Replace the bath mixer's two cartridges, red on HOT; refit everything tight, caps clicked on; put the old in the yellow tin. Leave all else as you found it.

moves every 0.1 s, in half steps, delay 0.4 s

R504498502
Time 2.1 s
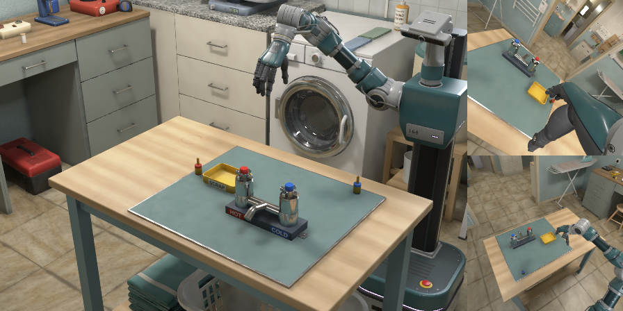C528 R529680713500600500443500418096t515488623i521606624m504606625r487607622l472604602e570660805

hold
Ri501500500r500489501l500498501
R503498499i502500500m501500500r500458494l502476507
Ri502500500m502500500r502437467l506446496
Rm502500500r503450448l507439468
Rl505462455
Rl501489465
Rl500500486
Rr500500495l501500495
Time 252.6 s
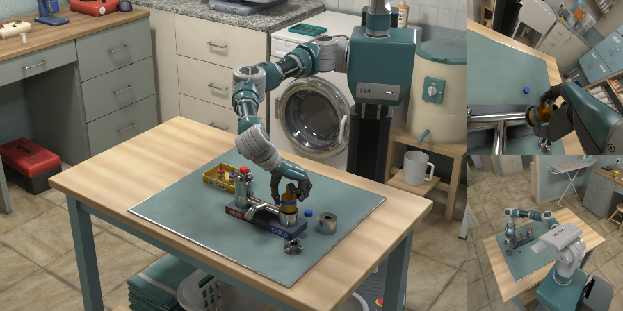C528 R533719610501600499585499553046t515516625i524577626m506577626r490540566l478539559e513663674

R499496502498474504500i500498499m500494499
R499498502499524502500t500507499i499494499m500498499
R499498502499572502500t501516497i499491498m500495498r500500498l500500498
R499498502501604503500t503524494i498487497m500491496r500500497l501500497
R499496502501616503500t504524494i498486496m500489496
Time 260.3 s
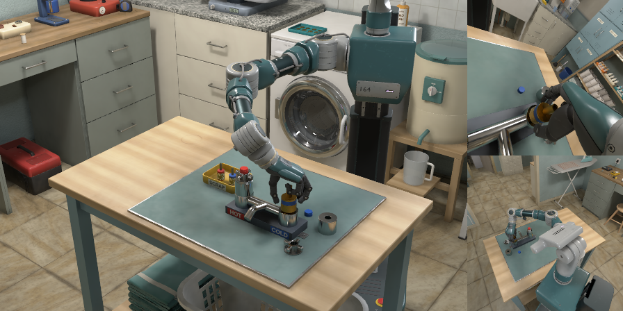C528 R533720610501600499595500532049t515515624i524579626m507579626r490540566l479539560e507663679

R501498503500426504500t500504500i500498500m500494500
R499498502500466504500t500503499i500497499m500499499
R500498500500514504500t500512498i499494498m500496498r500500498l500500498e504488497
R499498502499564502500t500519495i499489497m499492496r500500497l501500497
R501496503499598502500t501521494i499488497m499489496
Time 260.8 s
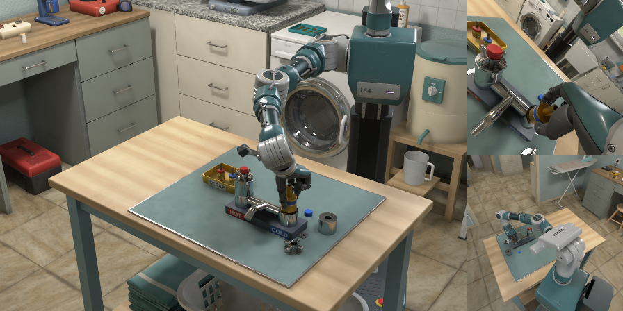C528 R533719610502600500542499591037t516519625i524571626m507572626r490540566l479539560e523662666

R501496503500614500500t502521495i498487497m499488496r500500497l501501497
R501496503502618501500i498487497r500500497
R502496501502618501500l500500498
R502496501500618500500r500500497l500500498
R502496501500618500500
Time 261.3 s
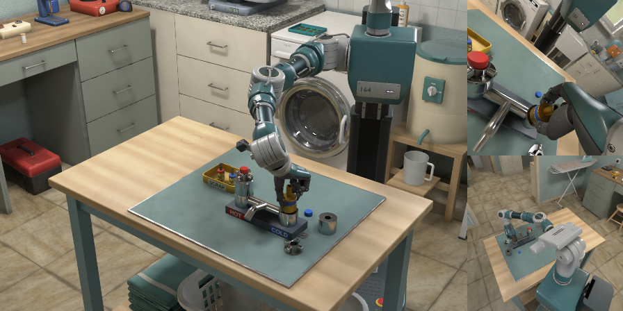C528 R532720610500600500572500569034t514522624i524570625m506572625r490540563l479539557e520661668

R502496501500616500500r500501497l500501498
R500496500500612500500
R500496500497604501500
R500496500497590501500r499501498l500501499
R501496498499578502500e502392519
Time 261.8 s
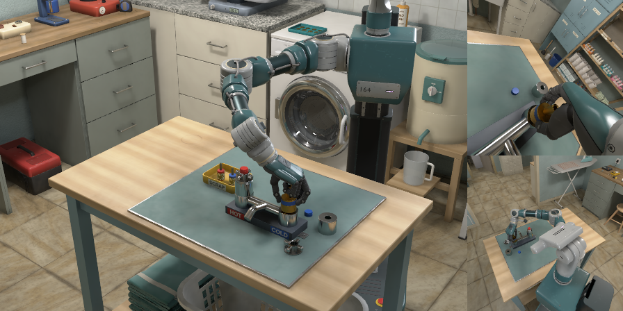C528 R533720610500600501595501468034t515522624i524570626m506572625r491541559l479540553e496662694

R501496498499570502500
R497496501499572502500
R499498502500570500500e508454502
R499498502500564500500e497506501
R499498502500566500500e495528496
